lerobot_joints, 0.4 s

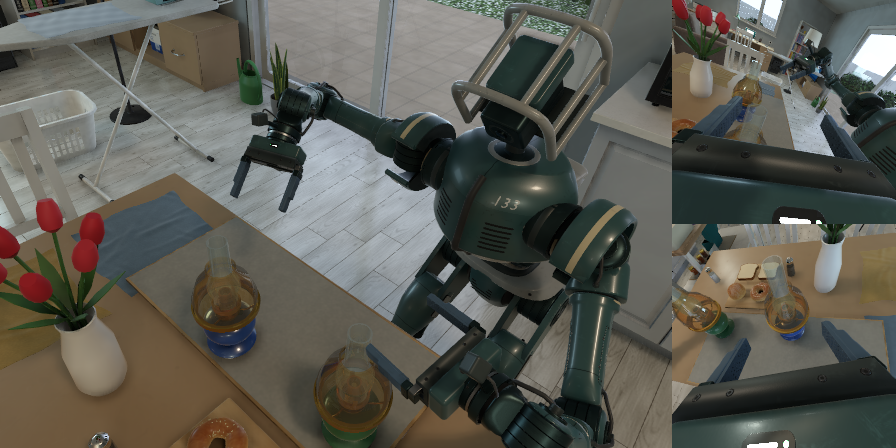R joints 93 85 -65 126 -88 63 19, 448 -287 288, 70 35 -62, 43 -90 -1, 100. L joints 52 27 -6 90 -64 89 -31, 485 139 331, -3 -100 -7, -98 2 17, 110. Torso joints 261. Base. Camera 857 386 880, -52 -56 -64, -76 65 4
{"right_j1.pos": 93.3, "right_j2.pos": 85.4, "right_j3.pos": -64.8, "right_j4.pos": 126.0, "right_j5.pos": -87.8, "right_j6.pos": 63.3, "right_j7.pos": 19.4, "right_grip.pos": 91, "left_j1.pos": 52.2, "left_j2.pos": 26.8, "left_j3.pos": -6.4, "left_j4.pos": 89.6, "left_j5.pos": -64.2, "left_j6.pos": 88.8, "left_j7.pos": -31.0, "left_grip.pos": 100, "t1.pos": 261.0, "forward.pos": 0.0, "left.pos": 0.0, "turn_left.pos": 0.0}

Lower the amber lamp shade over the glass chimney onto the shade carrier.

{"done": true}
